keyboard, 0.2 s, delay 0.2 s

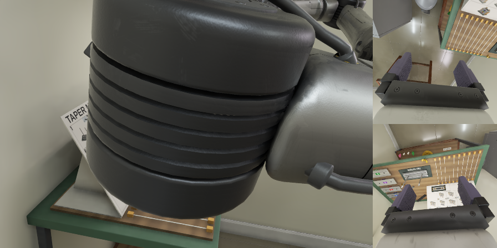R 202 171 850, 0 100 0, -15 0 -99, 94. L -40 175 470, 0 100 0, 15 0 99, 94. Base. Camera 542, 3 38 92, 100 -8 0

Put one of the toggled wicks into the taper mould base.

B -2 -50 2.6
